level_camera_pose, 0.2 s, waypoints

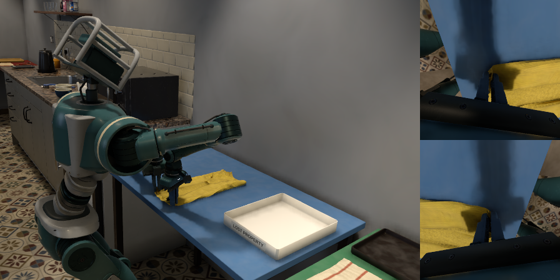R -109 692 1319, 3 100 7, -53 7 -84, 7. L -191 691 1433, 6 100 2, 95 -7 30, 7. Base. Camera 1507, 2 31 95, 100 -5 0
R473673580503600507447507416007 L452673608506600502595493530007 B500500500

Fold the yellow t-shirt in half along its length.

R473673581503600507447507416005 L453673609505600502595495530002
